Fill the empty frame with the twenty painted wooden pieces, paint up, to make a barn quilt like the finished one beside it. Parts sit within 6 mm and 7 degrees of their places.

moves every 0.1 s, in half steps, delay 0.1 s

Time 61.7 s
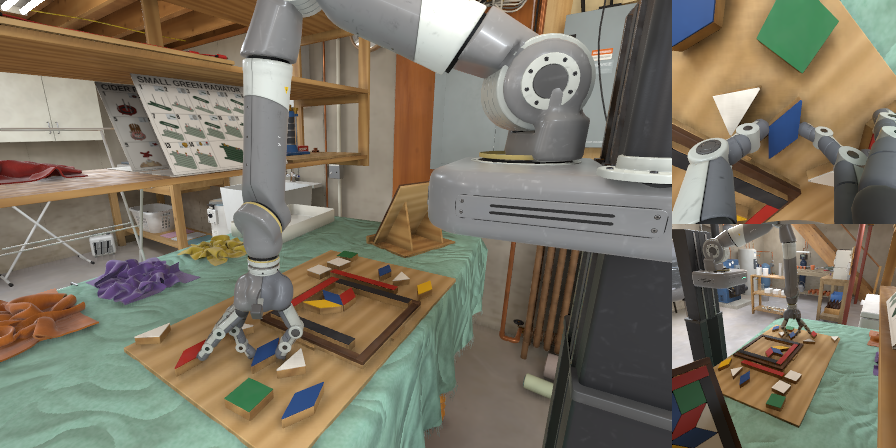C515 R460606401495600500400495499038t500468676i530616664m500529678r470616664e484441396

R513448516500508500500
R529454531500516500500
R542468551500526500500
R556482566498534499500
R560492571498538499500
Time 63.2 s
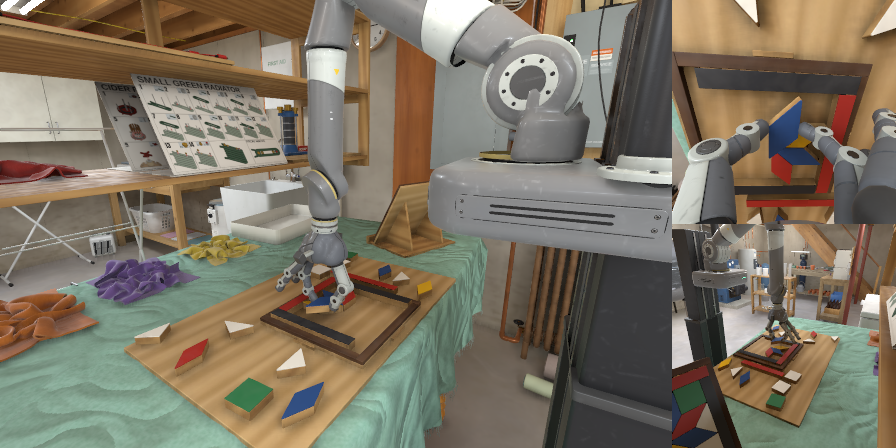C515 R489597435496600503419495558038t500468676i530616664m500529678r470616664e503429426

R499506497
R500504500
hold
hold
hold
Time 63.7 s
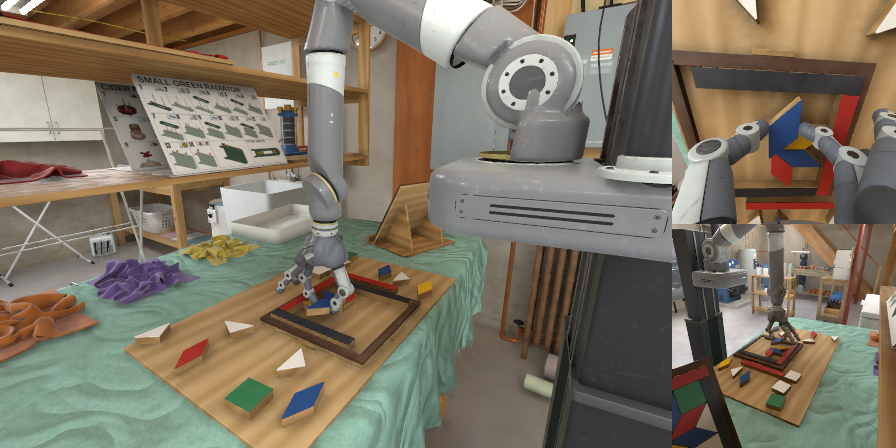C515 R489598436496600503418495558038t500468676i530616664m500529678r470616664e502431426

R500502500
R499506502
R499516502
R500526500
R500526500
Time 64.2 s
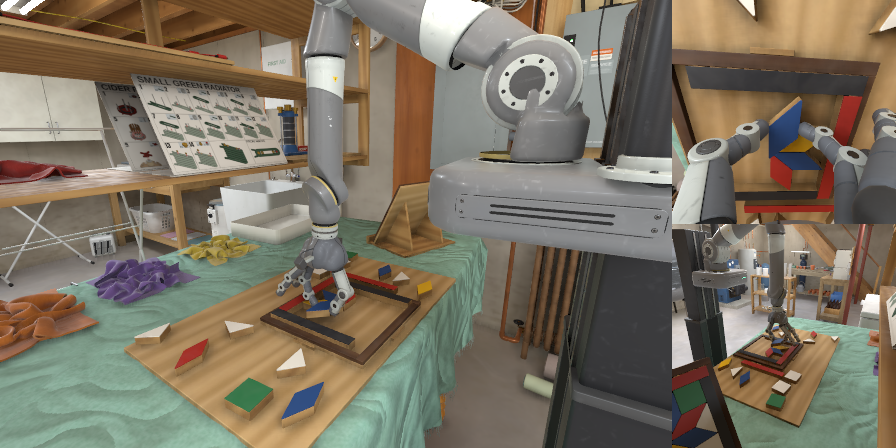C515 R489600436496600503418495558038t500468676i530616664m500529678r470616664e502432427

R500516500
R502508501
R501502503
R499500502
hold
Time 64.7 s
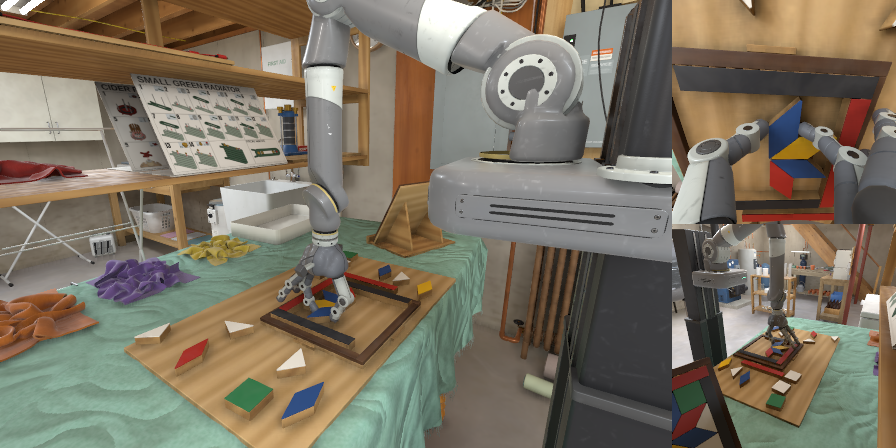C515 R489604436496600503418495558038t500468676i530616664m500529678r470616664e500436430

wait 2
Rt500501500m500499500
Rt500501500m500499500
Rt500498500m500502500
R500494500t500497500m500502500
R500478500
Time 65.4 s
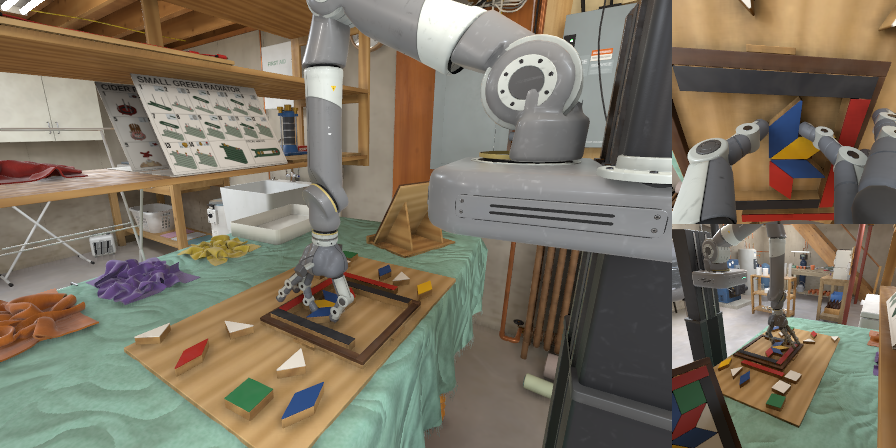C515 R489604436496600503418495558040t500467676i530616664m500531678r470616664e501436429

R499462497t500499500i500501499r500501499
R495464481t500499500i500505497m500502500r500505497
R490474459500498500500t500499500i500506495r500506495
R482484437500496500500i500506495r500506495
R477490417500496500500
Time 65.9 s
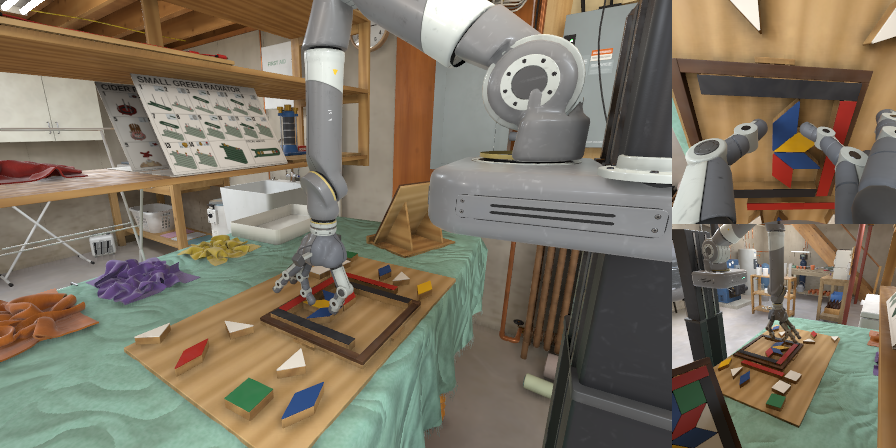C515 R488596432496600503418495557044t500465676i530620661m500533678r470620661e502429423

R476496410500496500500i500503498r500503498
R476500410498496499500
R475502412498496499500i500501499r500501499
R478506416500496500500
R481510425500496500500
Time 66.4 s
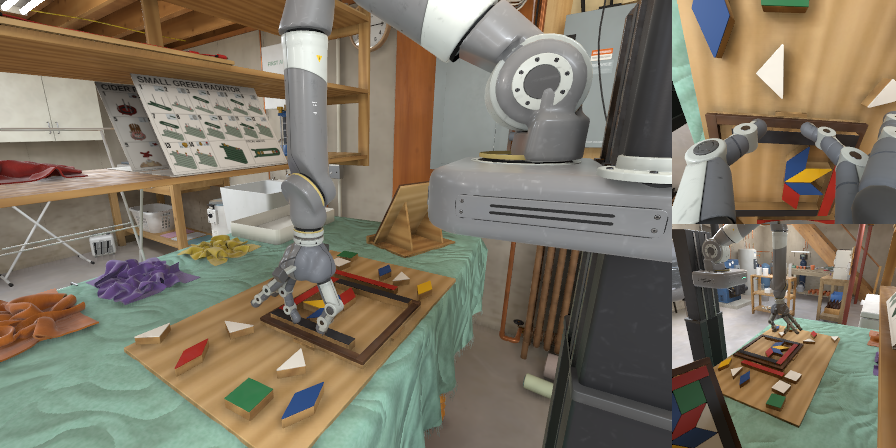C515 R481595408496600502416495554045t500465676i530624657m500533678r470624657e494428404

R484512438498496499500
R489514459
R494514478500498500500
R497512490
R499510497
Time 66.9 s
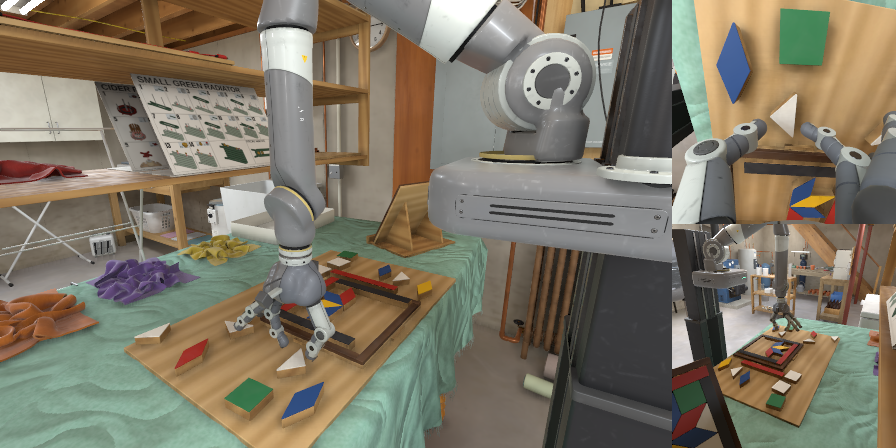C515 R477599393496600502415496552045t500464676i530625657m500533678r470625657e489431392

R500508500
hold
hold
hold
R501514503e495514517
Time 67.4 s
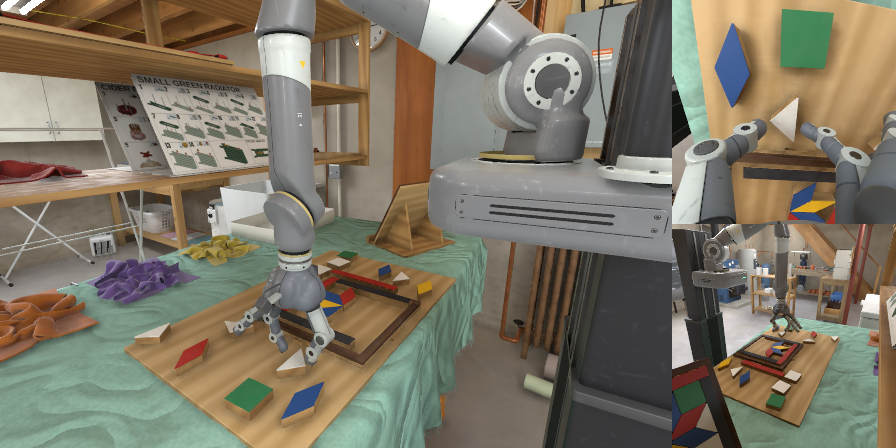C515 R477600393496600502414496552045t500464676i530625657m500533678r470625657e488433392

R502528501t500504500m500495500
R500528500t500505500
R500520500t500505500m500495500
Rt500505500m500495500
R500502500t500501500i500499501m500496499r500499501
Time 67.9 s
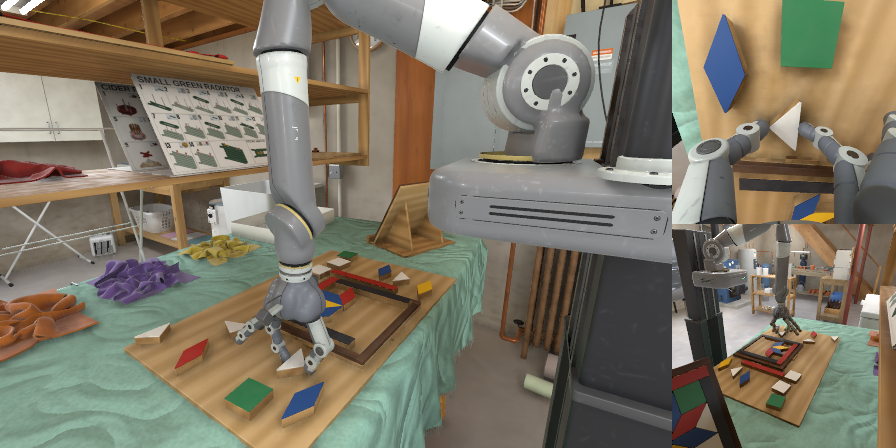C515 R477606393496600502414496552039t500468676i530625657m500530678r470625657e486438396

Ri500496504r500496504
Rt500501499i500494505r500494505
Ri500494505r500494505
Rt500502499i500497503r500497503
Ri500497502r500497502
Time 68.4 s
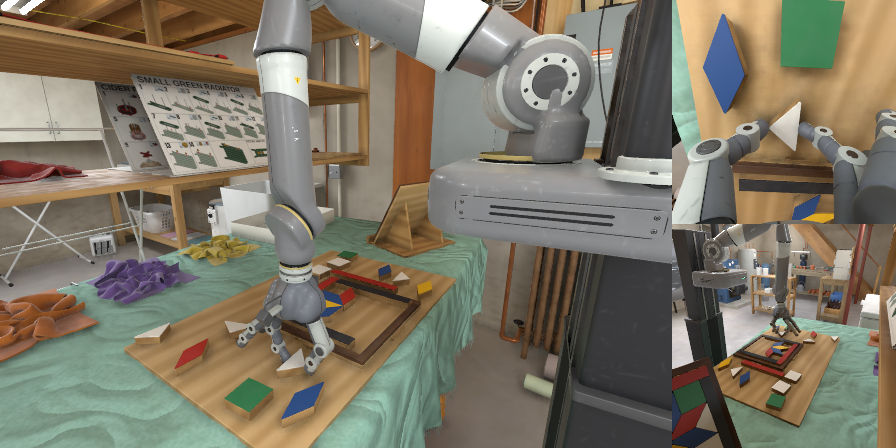C515 R477606393496600502414496552038t500468676i530619662m500529678r470619662e485438396

hold
hold
R500478500
R500456504
R506450524
R507456546500502500500
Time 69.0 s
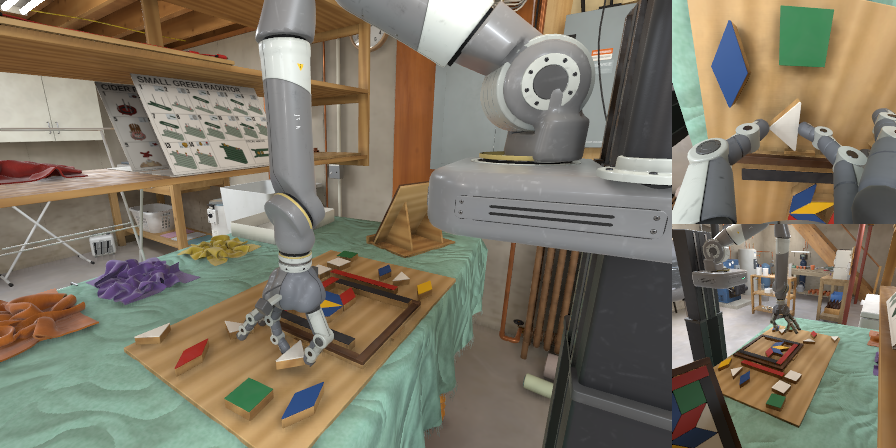C515 R477598395496600502414495551038t500468676i530616664m500529678r470616664e490431394

R508470577
R512482600500504500500
R513492607
R513498607500504500500
R513500607501504498500
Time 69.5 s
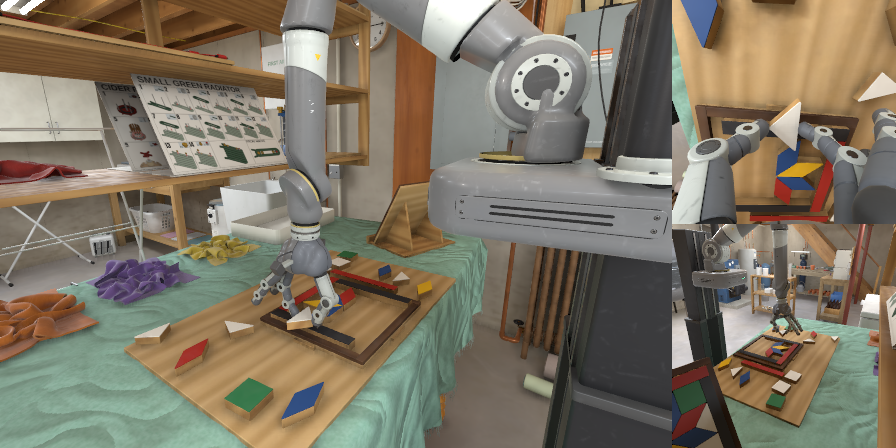C515 R480594418496600502416495554038t500468676i530616664m500529678r470616664e496427407

R511500606501504498500
R512500604500504500500
R513502602
R511504591502502501500
R508506572
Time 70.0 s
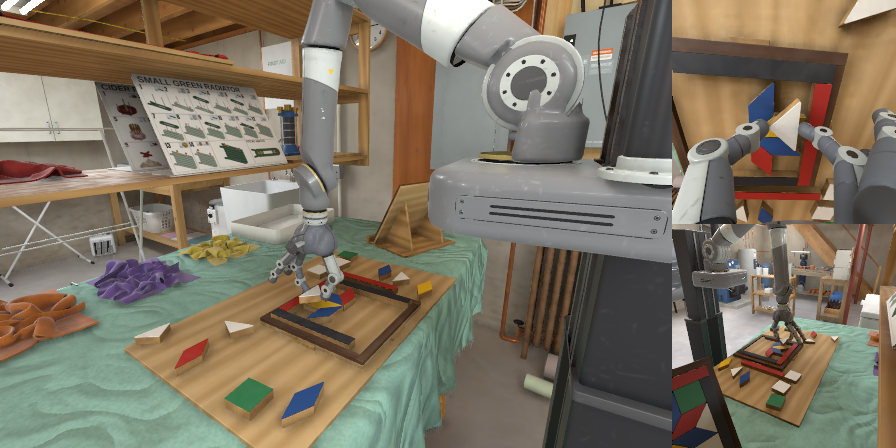C515 R483594447496600502417496556038t500468676i530616664m500529678r470616664e503429425

R505506547500502500500
R504506527
R502508512
R499510502502500501500
R498510499
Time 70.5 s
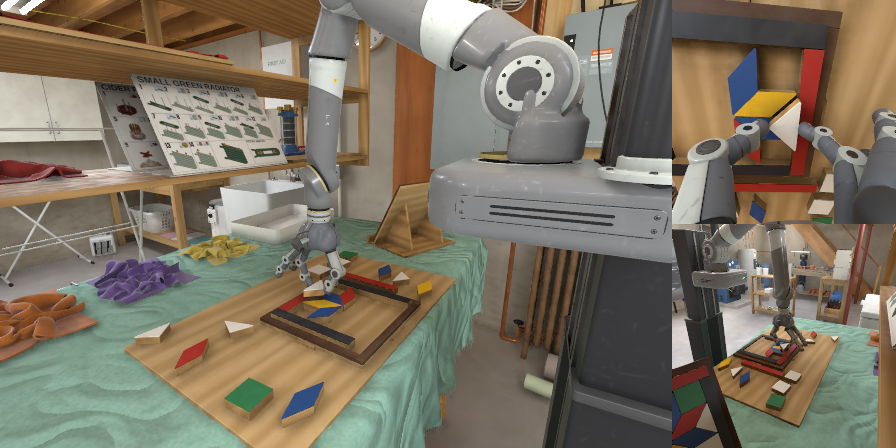C515 R484596456496600502418496557038t500468676i530616664m500529678r470616664e505433432

R500506500
R500502500
hold
hold
R502502501
R501504503
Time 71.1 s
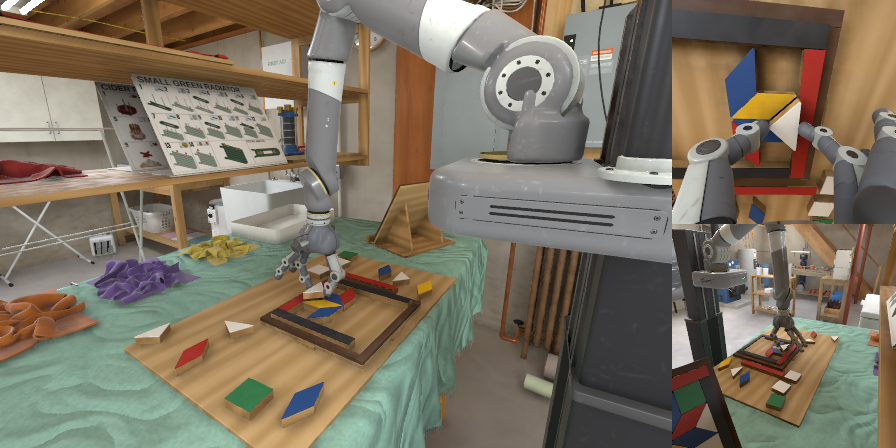C515 R484597456496600503418495557038t500468676i530616664m500529678r470616664e505434432

R501506503
R499508502
R500508500
R500506500
hold
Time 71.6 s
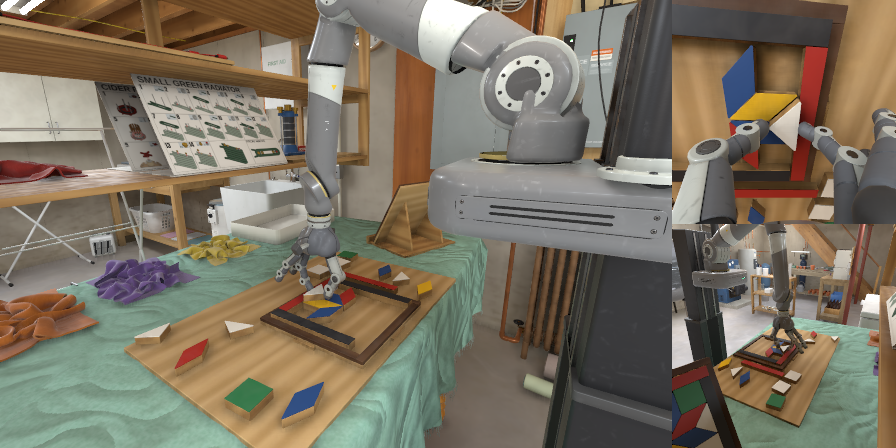C515 R484599457496600503418495557038t500468676i530616664m500529678r470616664e504435433

hold
R500500500
hold
Ri500499501m500498500r500499501
R500498500t500501500i500500501m500499500r500500501
Rt500499500i500500499m500501500r500500499
R500496500t500497500i500500499m500502500r500500499
R500494500m500502500r500500499
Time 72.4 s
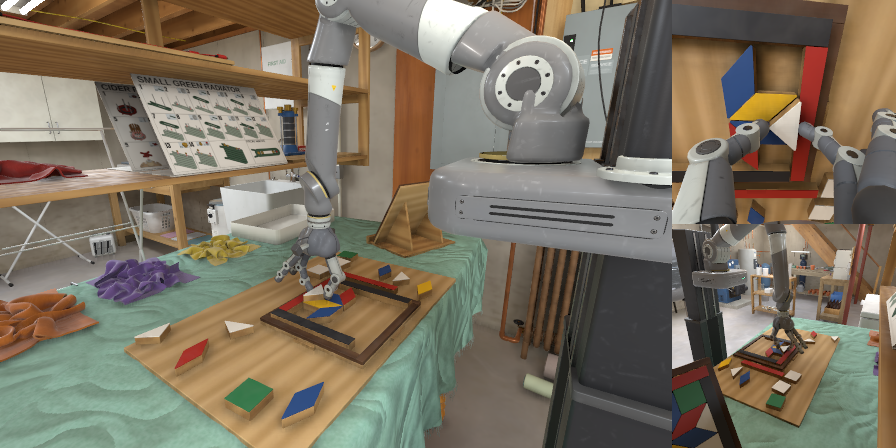C515 R484599457496600503418495557039t500467676i530616664m500530679r470616664e504435433

R500488500i500501500
R501482503t500497500i500504497m500504500r500505497
R507484520t500490500i500506496m500511500r500505496
R511488541i500506495r500506496
R517492570498498499500i500505496r500504496e517506526
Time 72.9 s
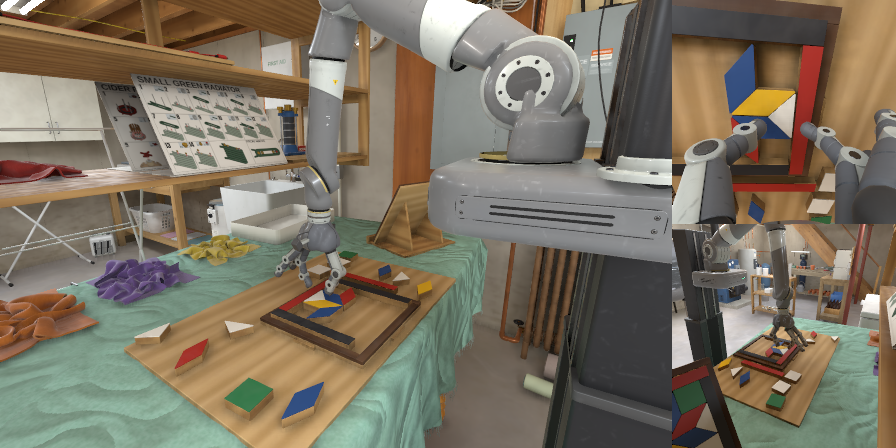C515 R485596458496600503418495557049t500463676i530619662m500535679r470620661e506433433

R521496588
R523498593500498500500i500502498r500501499
R525500594500496500500r500505496
R525500594r500505496
R524500596500498500500
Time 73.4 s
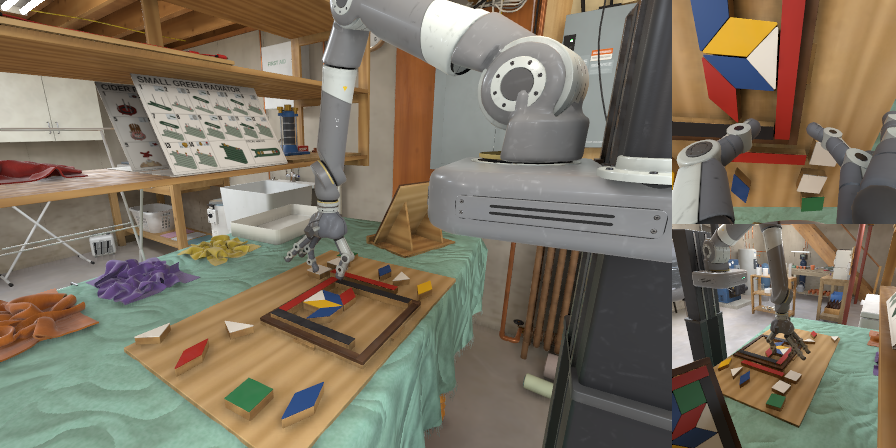C515 R491595484497600502416496555063t500456676i530624657m500542679r470623658e514438445

R525500594500498500500
R525500594500496500500
R525500594
R524500596502498501500
R523500593502498501500
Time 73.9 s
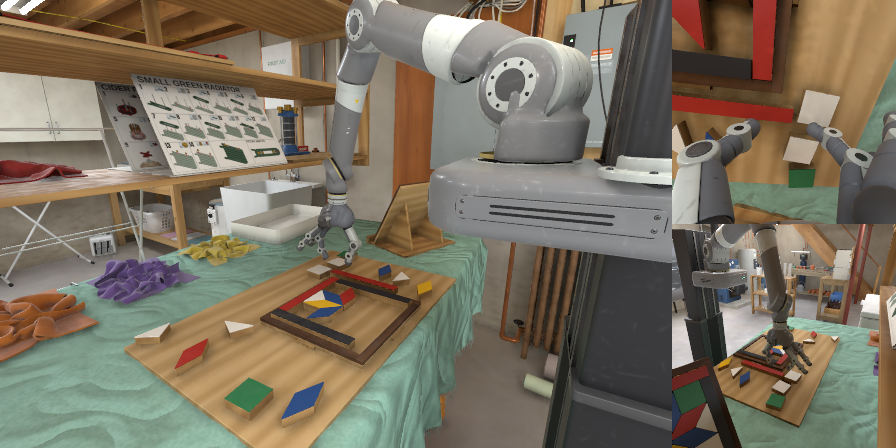C515 R498595511497600501415497553063t500455676i530624657m500542679r470623658e521447456

R523500593502496501500
R525502594
R523504591500498500500
R520508579500498500500
R515512564502498501500
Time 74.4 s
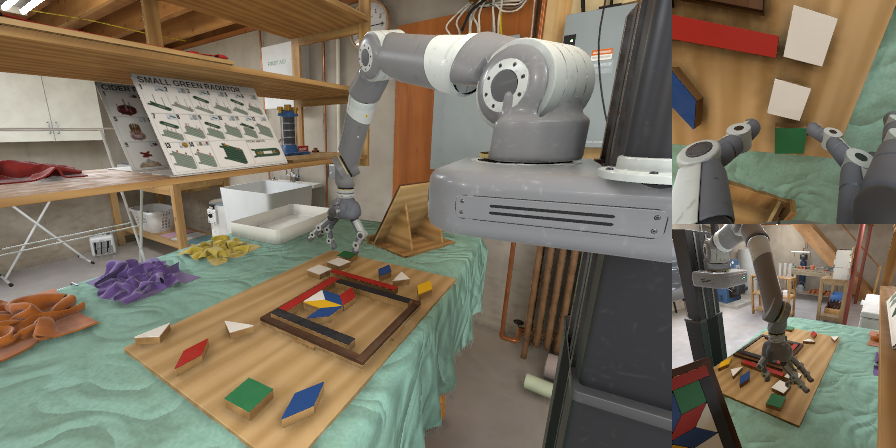C515 R504595534497600501414497550063t500455676i530624657m500542679r470623658e527459464

R511516543
R506516524
R503514510
R501510503
hold
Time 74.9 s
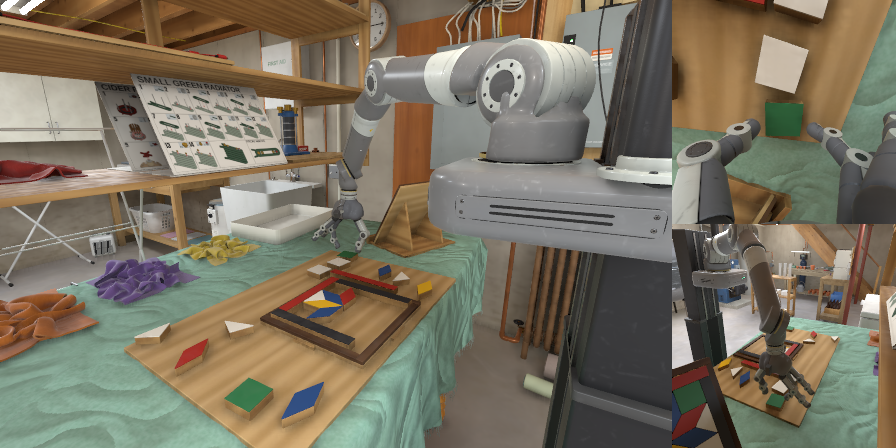C515 R507600545497600501413497550063t500455676i530624657m500542679r470623658e530470469

hold
R498500499
hold
hold
hold
R500514500
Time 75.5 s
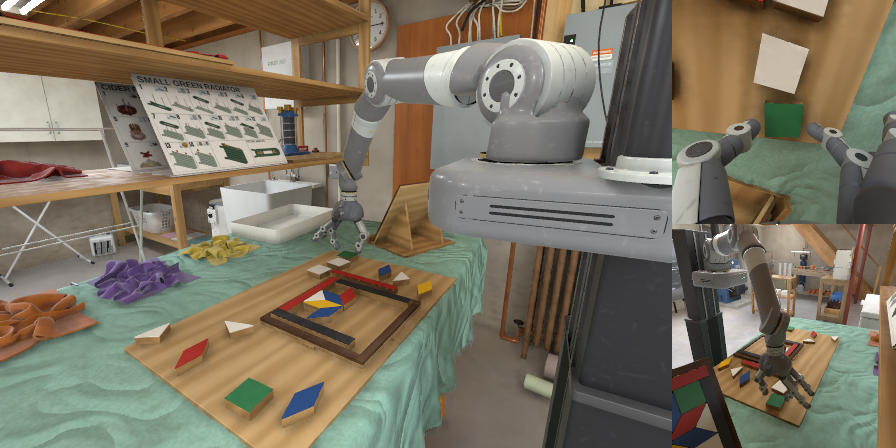C515 R507600545497600502413496550063t500455676i530624657m500542679r470623658e530470469

R500528500t500504500m500495499
R500530500t500505500
R500522500m500495500
R500510500t500505500m500495500
Rt500501500m500498500
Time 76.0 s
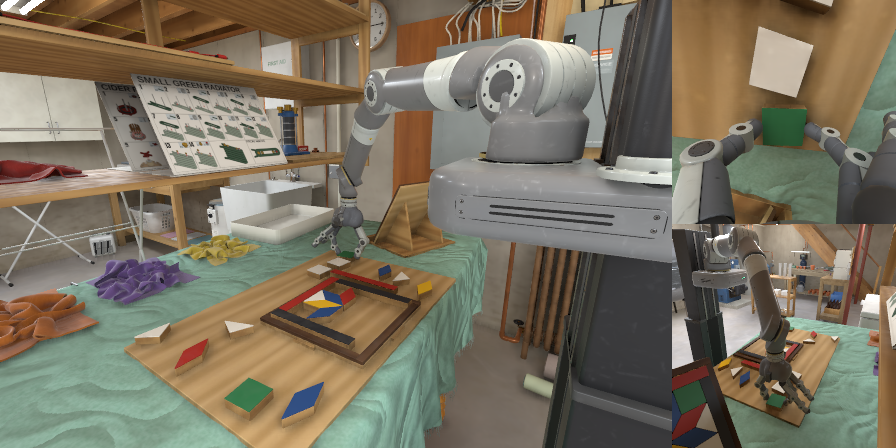C515 R507606545497600502413497550057t500459676i530624657m500539678r470623658e530475469

Rt500502500i500496504m500496499r500499501
Ri500495504m500496499r500497502
Ri500493506r500496503
Ri500493506
Ri500494505r500494504
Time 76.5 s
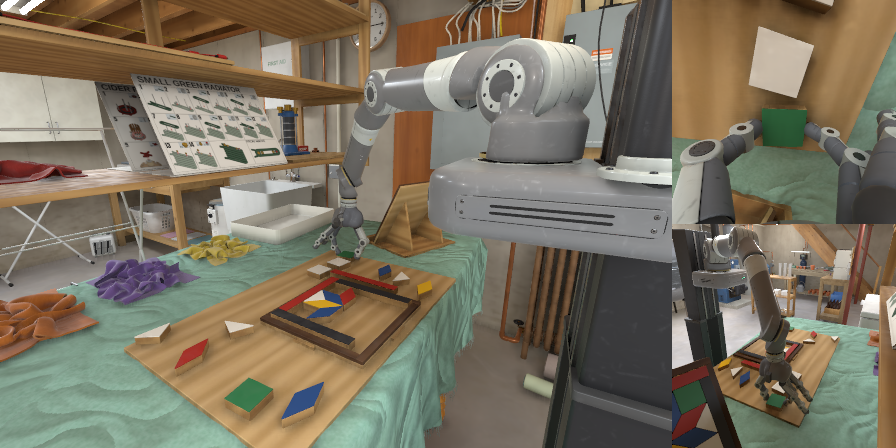C515 R506606545497600502413496550056t500459676i530618662m500538678r470619661e530476469

hold
Ri500499501r500495504
Ri500499500
R500496500
R500478500i500501499
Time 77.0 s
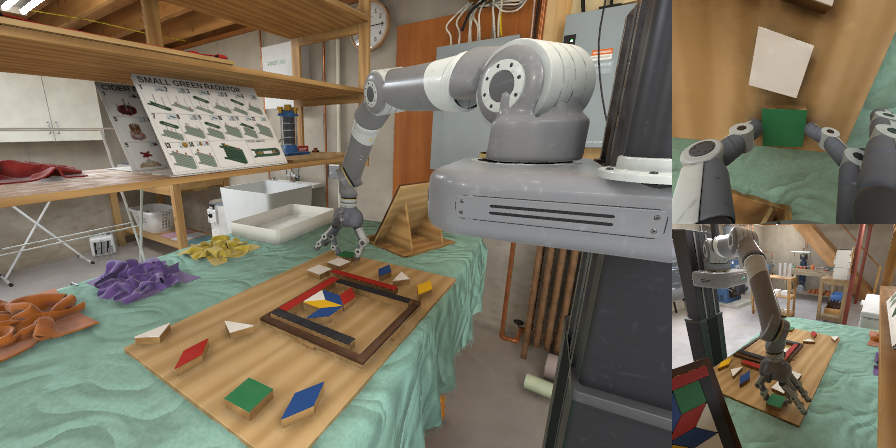C515 R506606545497600502413496550056t500459676i530613666m500538678r470614666e530475469

R500458496i500499500
R497450475
R493454452e480426475
R489468425499502497500e473422465
R487480404499504497500e478422463
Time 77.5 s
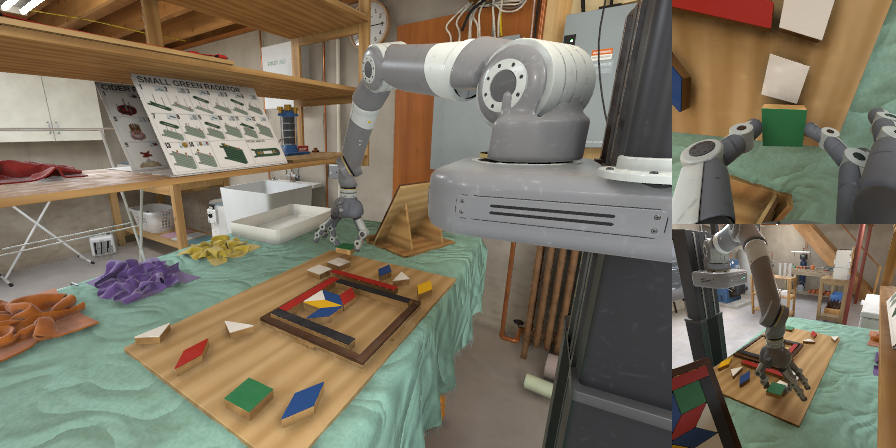C515 R506595538497600502413496550056t500459676i530612666m500538678r470613666e528462466

R486492395498506499500e477432461
R487498393
R487500393498504499500
R486500395500506500500
R486500395
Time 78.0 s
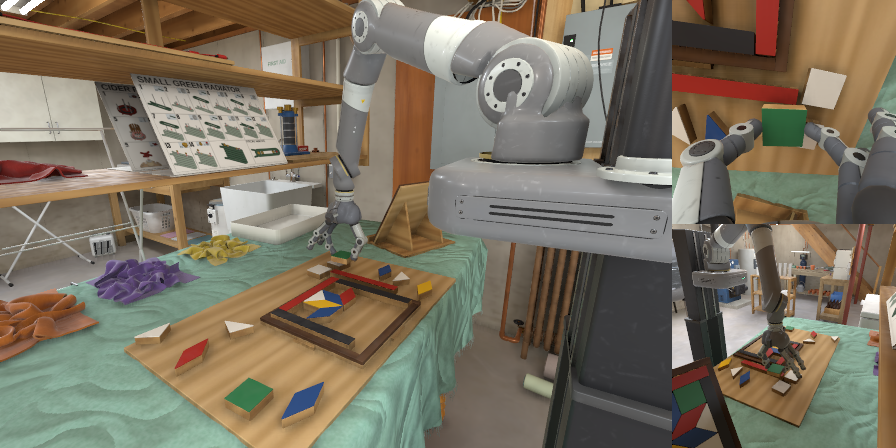C515 R502594508497600502416496554056t500459676i530612666m500538678r470613666e522444456

R485500393498504499500
R485500393498506499500
R487502398
R488504411498504499500
R490506429
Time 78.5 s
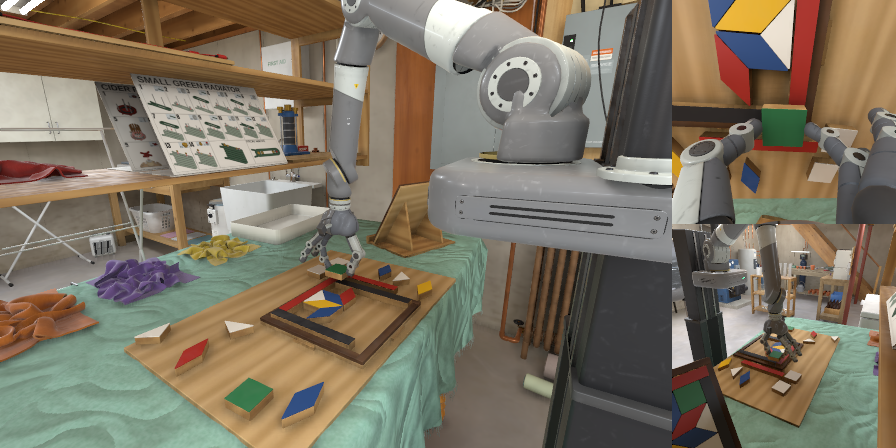C515 R498594479497600503418496557056t500459676i530612666m500538678r470613666e517434445

R493506452
R498508473
R499510487
R499510497
R497508501
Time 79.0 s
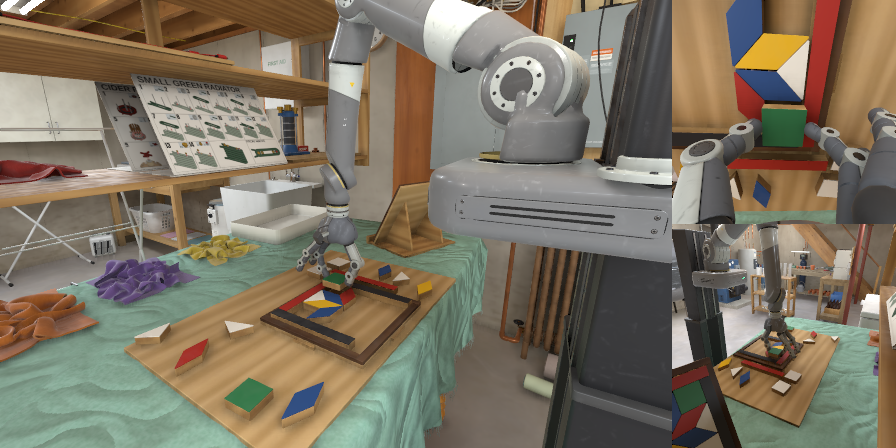C515 R497597470497600502419497558056t500459676i530612666m500538678r470613666e513433442

R500506500
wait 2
R500500500
hold
R500502500
R500504500
R500506500
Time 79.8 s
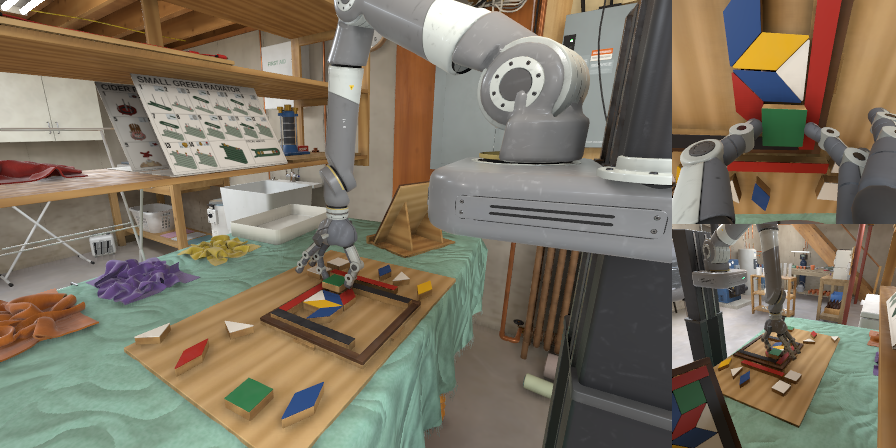C515 R497598470497600502419497558056t500459676i530612666m500538678r470613666e513434442

R500506500
R500504500
R500504500
R500506500
hold
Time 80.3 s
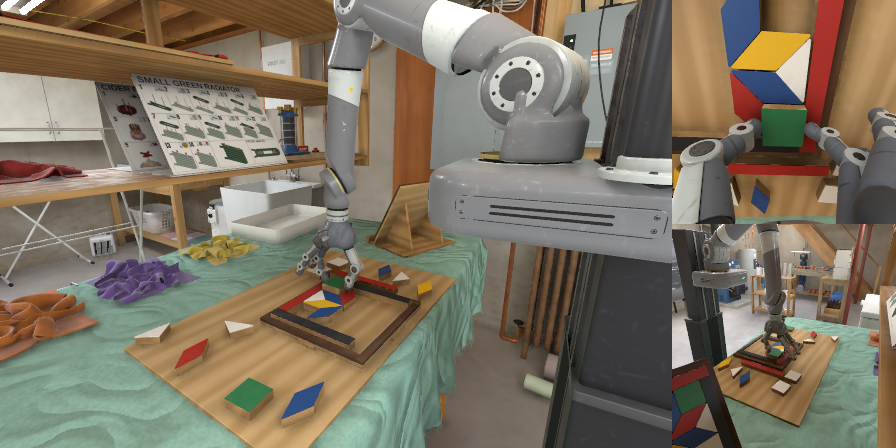C515 R497599470497600502419497558056t500459676i530612666m500538678r470613666e513436443

hold
hold
Rm500497500
R499498502t500501500m500499500
R500496500t500499500m500501500
R500494500t500497500m500502500
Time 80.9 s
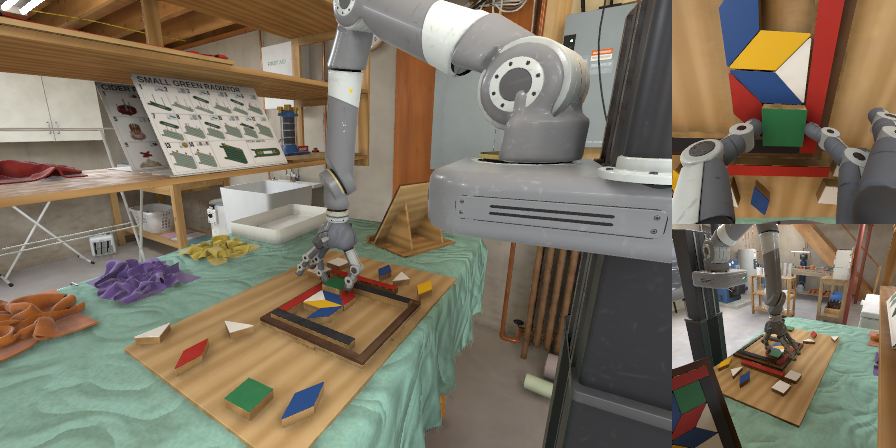C515 R496600470497600502419497558056t500459676i530612666m500538678r470613666e513436443

R500488500m500502500
R501482503500502500500t500499500i500501500m500501500r500501499
R503482520t500498500i500506496m500503500r500506496
R502488542500502500500i500509494r500508493
R501492567500504500500i500509493r500508493
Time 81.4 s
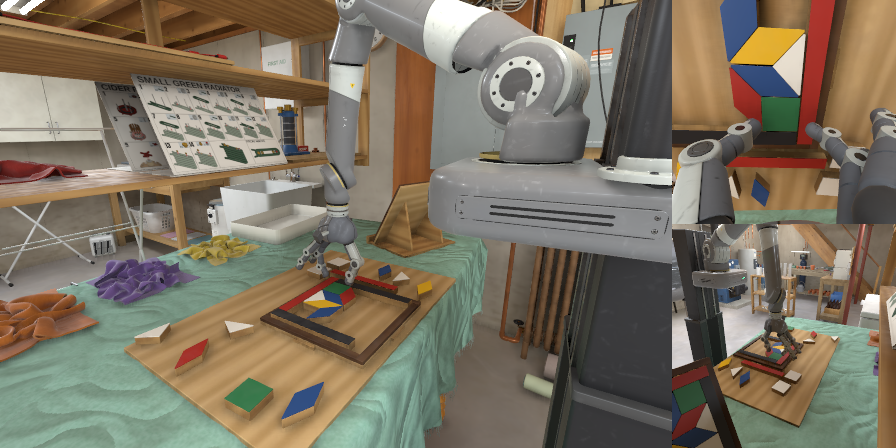C515 R497595475497600502419496559062t500456676i530618663m500542678r470619662e514434443

R502496587500506500500i500506495r500505496
R505498595500506500500i500503497r500503497
R505500595500506500500i500502498e506532528
R505500595500506500500r500505496e504536527
R501500593500506500500i500501499r500507494e508538529
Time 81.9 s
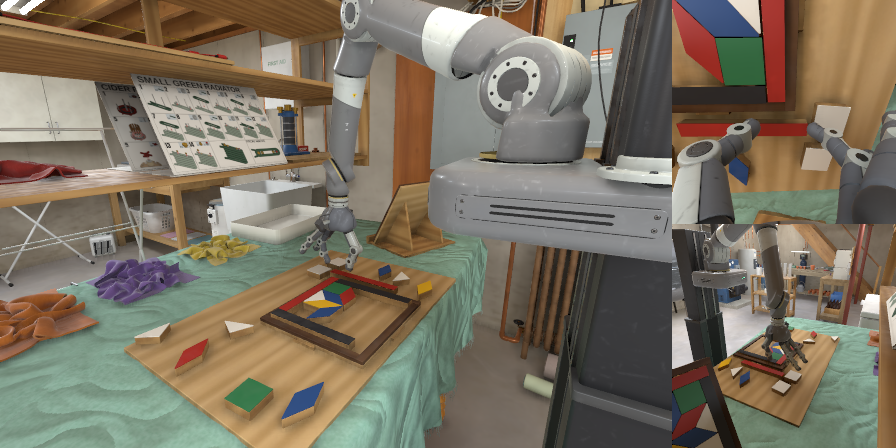C515 R498595498498600502423497563064t500455676i530624658m500542678r470617663e516440449

R503502594502506501500e509544532
R504504592502506501500
R502508581502506501500
R502514564502504501500
R501516541
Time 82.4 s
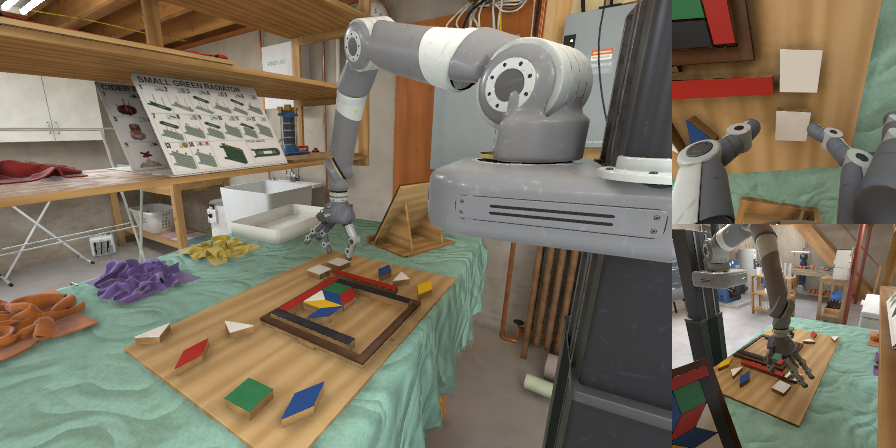C515 R498596522498600502426497567064t500455676i530624657m500542678r470624657e518452457

R501514524
R500512511
R501510503500502500500
R500506500
hold
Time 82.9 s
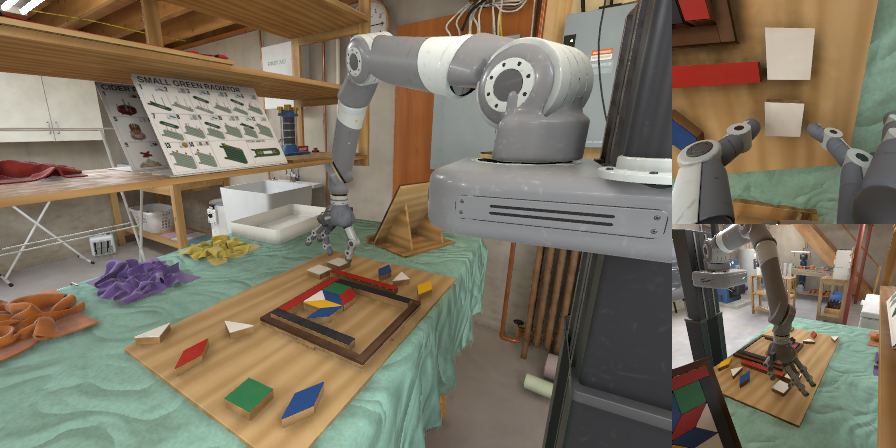C515 R499600527498600502427497568064t500455676i530624657m500542678r470625657e519459460

hold
hold
R500514500
R500528500t500505500m500496500
R500530500m500495500
R500520500t500505500m500495500
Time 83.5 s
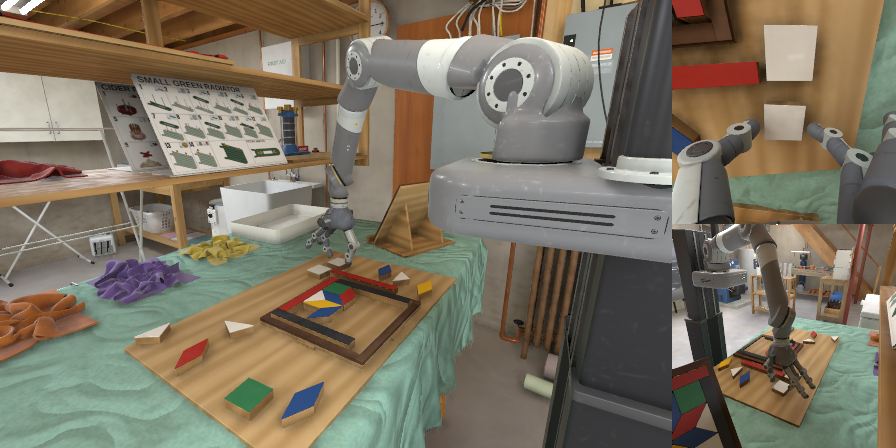C515 R499603527498600502427497568063t500456676i530624657m500542678r470625657e519462461

R501510498t500505500m500495500
Rt500502499m500497499
Rt500502499i500496504m500495499r500498502
Ri500494505r500496503
Ri500493506r500495504
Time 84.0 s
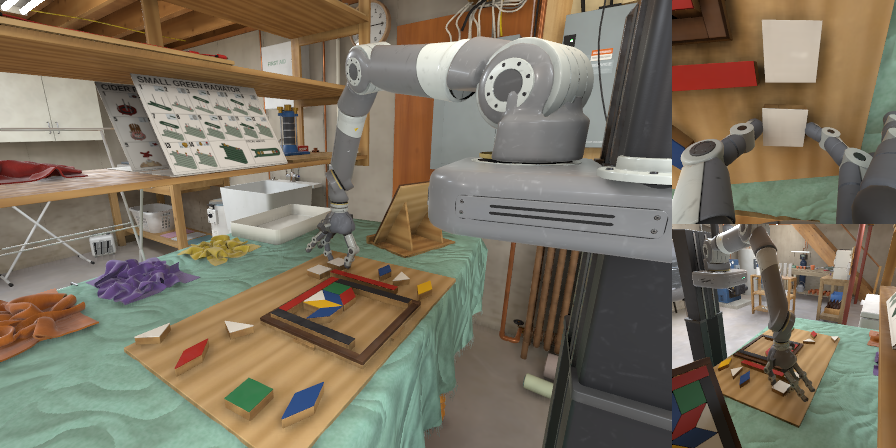C515 R499606526498600502427497568056t500460676i530624657m500539678r470624657e519464461

Ri500494504m500496500r500496503
Ri500495504r500494505
hold
hold
R500478500i500498502r500498501
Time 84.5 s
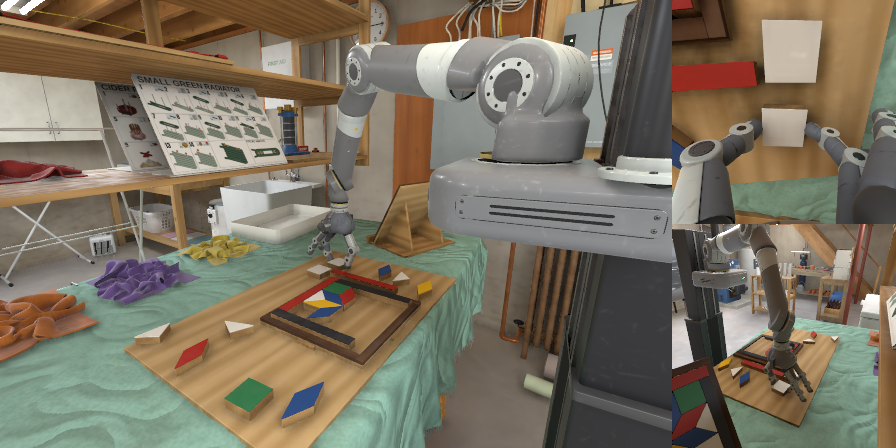C515 R499606526498600502427497568056t500459676i530615665m500538678r470616665e519464461

R499456497
R495448481500498500500
R489456459i500502498r500499501
R481468434500498500500
R476480415500496500500
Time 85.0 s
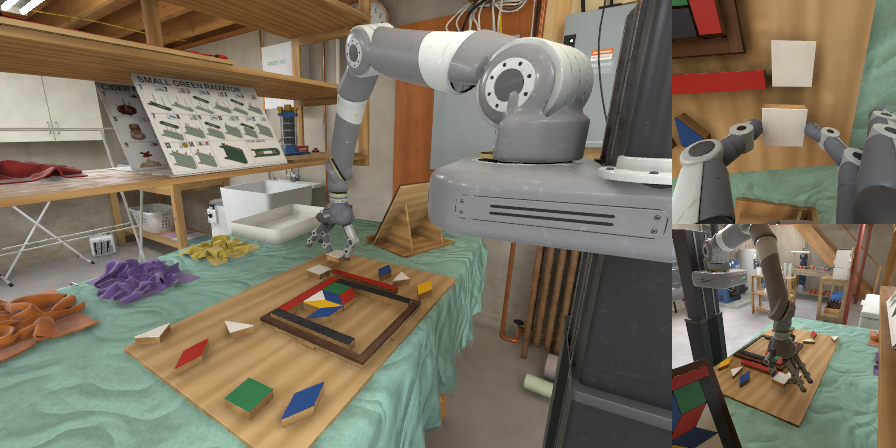C515 R497596522497600502427497568056t500459676i530614666m500538678r470614665e519453458

R475490406500496500500i500498501m500496499
R477498407498496499500
R477502409498496499500
R475500408498496499500
R475500406498496499500
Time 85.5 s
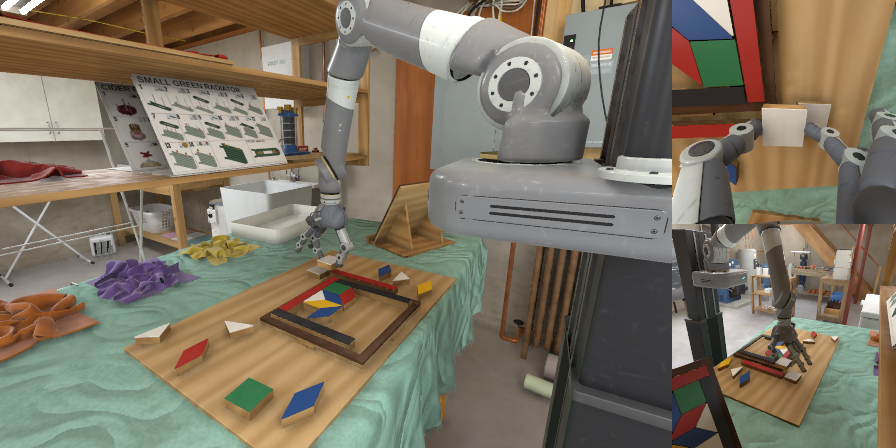C515 R491594497497600502424496565056t500459676i530613666m500538678r470613666e513441447

R475500408499496497500
R475500408499496497500
R475500406498496499500
R476498409500494500500
R477500409500494500500
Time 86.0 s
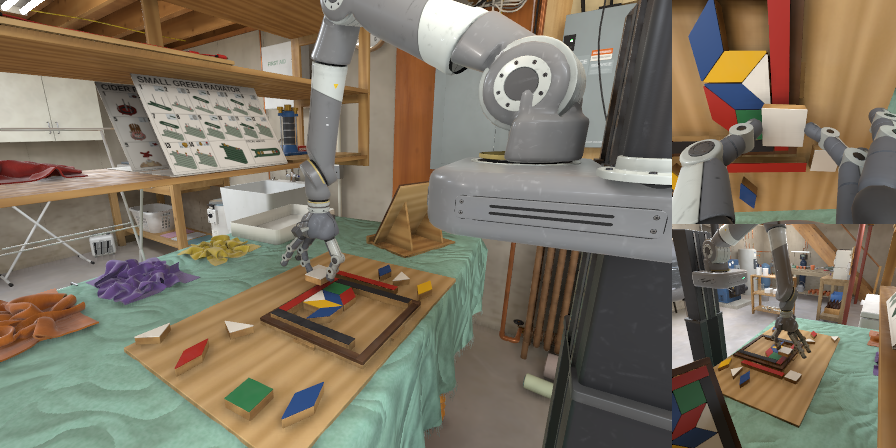C515 R484594471498600502422497562056t500459676i530613666m500538678r470613666e506434435

R475502408
R476502410498496499500
R480504421
R484506438500496500500
R489506459
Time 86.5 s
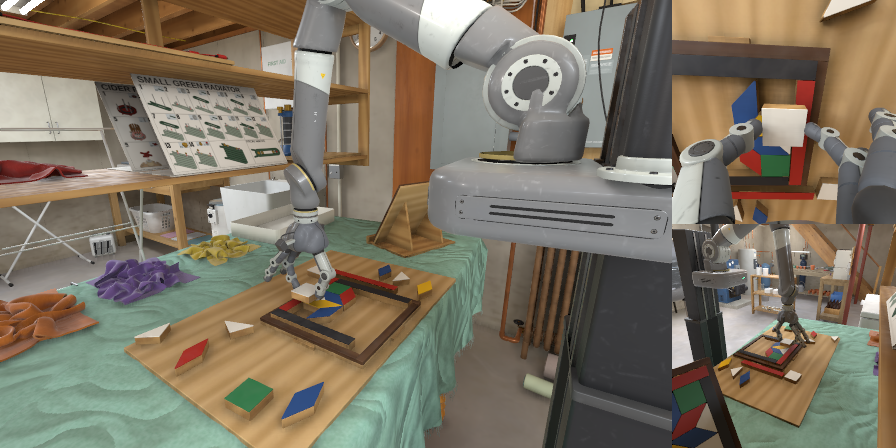C515 R477594446498600501419497559056t500459676i530613666m500538678r470613666e499431422

R493508475
R497510490
R499510497
R500508500
R500506500
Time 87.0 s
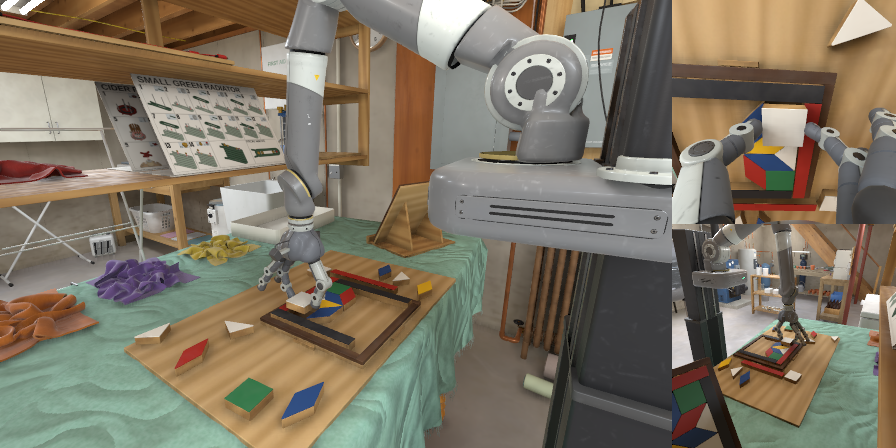C515 R476597440498600502418497558056t500459676i530613666m500538678r470613666e497433419

hold
hold
R500500500
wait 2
R502504501
R501506503
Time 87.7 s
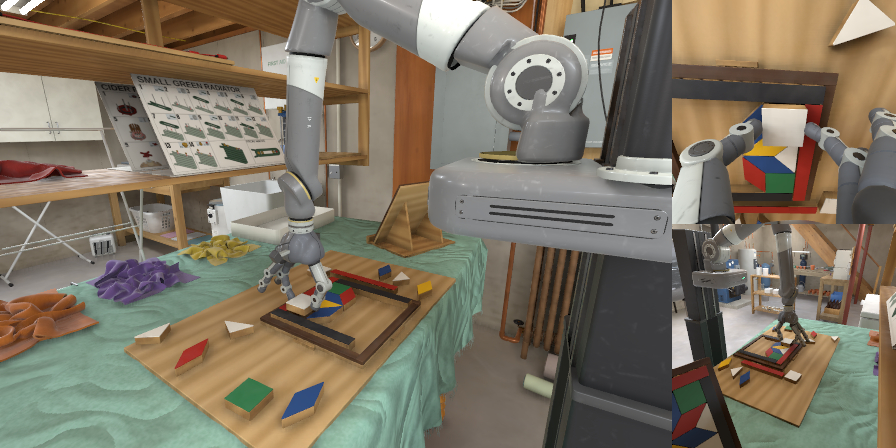C515 R476598440498600502418497558056t500459676i530613666m500538678r470613666e496433420

R499506502499500502500
R500504500
R503504499
R500506500
R500504500
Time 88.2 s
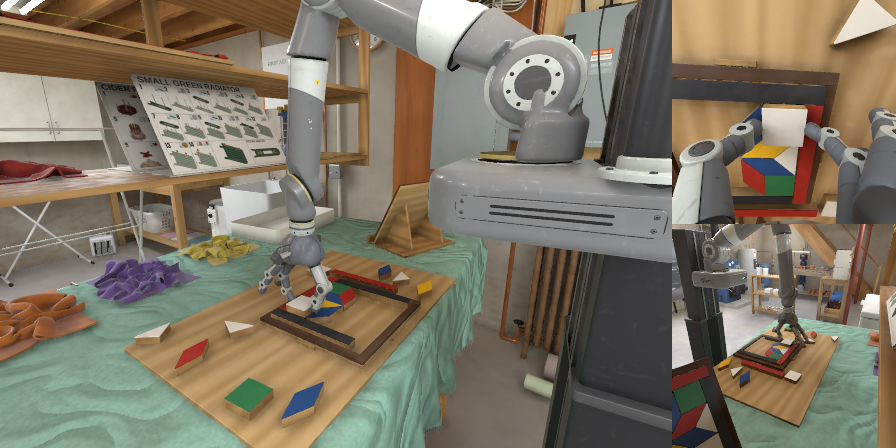C515 R476599440497600501418497558056t500459676i530613666m500538678r470613666e497435421

hold
hold
hold
Rt500502500m500497499
R500498500t500501500m500499500
R500496500t500499500m500501500
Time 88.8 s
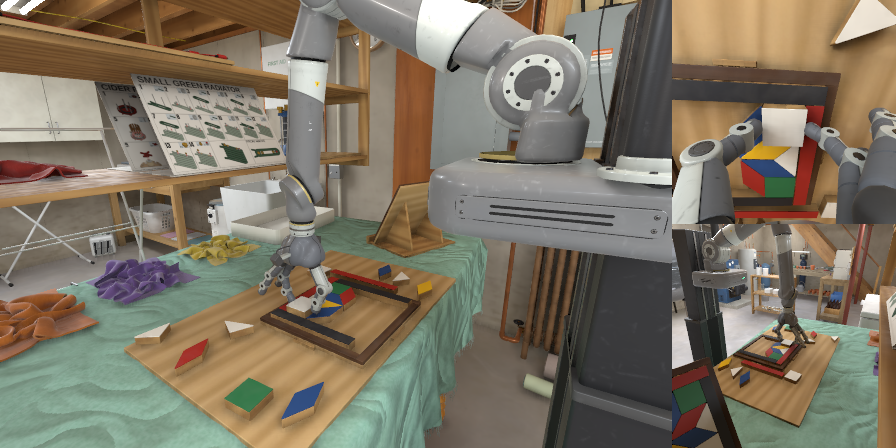C515 R476600440497600501419497558056t500459676i530613666m500538678r470613666e497435422

R500494500t500498500m500502500
R500488500t500497500m500502500
R498482499t500504500i500511491m500494499r500511491
R484482487500494500500t500514498i500506496m500480496r500506495
R465488475500486500500t500503500i500510492m500497500r500510492
